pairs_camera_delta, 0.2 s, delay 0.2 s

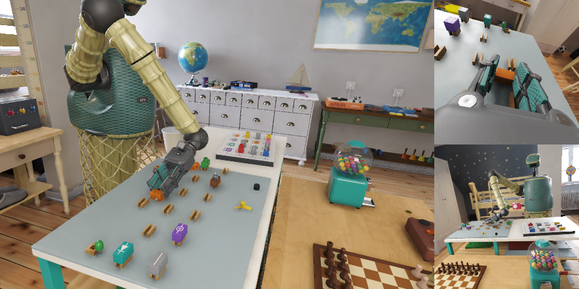R -176 128 779, -44 65 -62, -89 -20 42, 38. Base. Camera 441, 5 -94 -34

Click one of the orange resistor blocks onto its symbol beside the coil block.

position x=+0 y=-8 z=-2 rotation rx=+0.0 ry=+0.0 rz=-0.1 grip=-11 | base forward=+0 left=+0 turn_left=+0.0
